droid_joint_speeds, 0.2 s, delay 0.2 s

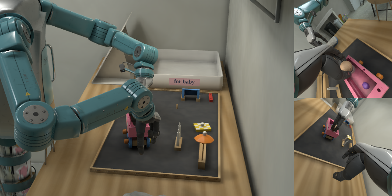R joints 26 61 -26 111 79 -63 -27, 433 -279 131, 0 0 -100, 57 82 0, 39, tips 15 9 124, 15 84 126, 6 44 74. L joints 72 15 -82 83 90 -60 -47, 433 -53 116, 4 -1 -100, 27 96 1, 35, tips 16 -21 124, 24 -71 126, 6 -71 125. Torso joints 329. Base. Camera 251 -1559 791, 13 92 -37, 99 -13 1

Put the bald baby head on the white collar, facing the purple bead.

[0.00, 0.00, 0.00, 0.00, 0.00, 0.00, 0.00, 0.59, 0.000, 0.000, 0.000, 0.000, 0.000, 0.000, 0.000, 0.000, 0.000, 0.00, 0.00, 0.00, 0.00, 0.00, 0.00, 0.00, 0.60, -0.001, 0.017, 0.001, 0.001, -0.010, 0.000, 0.000, -0.005, 0.000, 0.000, 0.000, 0.000, 0.00]
